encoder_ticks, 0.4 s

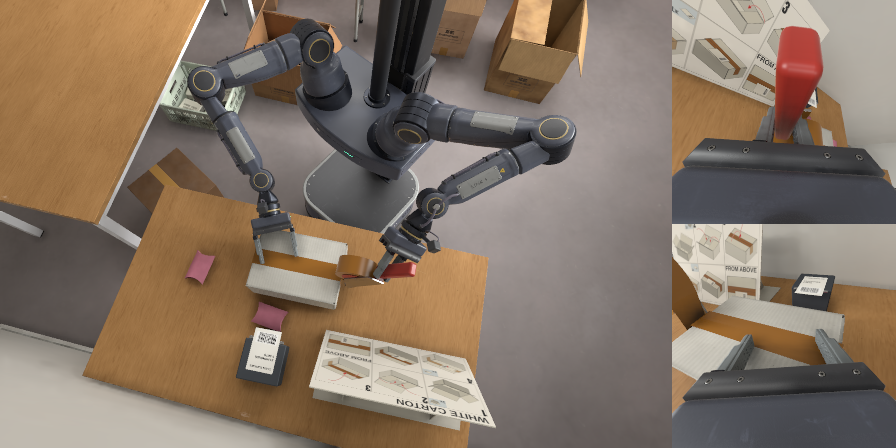R joints 18 83 50 94 5 -18 90, 577 139 118, 53 76 -37, 82 -57 0, 90. L joints 109 51 93 132 -136 29 -68, 443 408 226, 87 8 -49, 40 -70 59, 22. Torso joints 508. Base. Camera 688 476 1226, -25 -24 -94, -67 74 -1
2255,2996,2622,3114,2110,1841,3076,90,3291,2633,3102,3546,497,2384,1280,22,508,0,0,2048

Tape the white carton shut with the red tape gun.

2255,3000,2616,3111,2110,1841,3074,90,3412,2624,3112,3509,545,2215,1239,0,507,0,0,2048
